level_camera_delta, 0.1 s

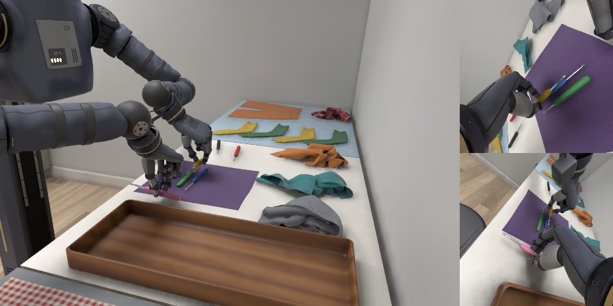R -155 361 728, 0 100 0, 37 0 93, 8, tips 15 35 125, 23 58 125, 6 57 126, -10 42 56, -22 41 51. L -74 355 913, 10 94 32, -95 0 30, 1, tips 15 -36 124, 16 -59 126, 6 -44 66, -10 -42 59, -21 -41 54. Base. Camera 401, 1 34 94, 100 -4 0

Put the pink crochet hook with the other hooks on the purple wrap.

R502491490500513500492t501513496i499494498m500493497r499500501l501499501 L494503486500500500499t501495499i501505499m500500500l501500499 B500500500
